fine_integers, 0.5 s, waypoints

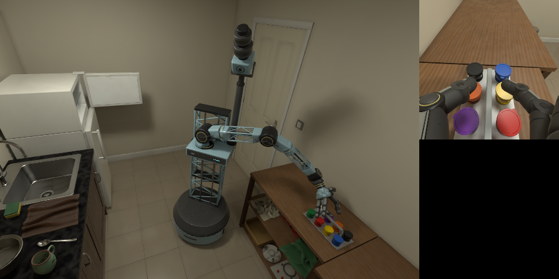R 232 1034 155, 64 58 -50, 67 -74 -1, 41, tips 0 -33 176, 30 124 158, 0 31 178, -30 125 157. Base. Camera 1417 460 1261, -81 -25 -53, -34 94 7
23199,103360,15462,-22864,-8682,-13136,4126,0,-3323,17615,3034,12356,15809,0,3133,17829,-3034,12493,15682,0,0,0

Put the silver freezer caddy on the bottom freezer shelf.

23180,103135,9665,-22865,-8685,-13137,2168,0,-2232,17610,3034,12537,15695,0,2204,17829,-3034,12462,15770,-1,0,2
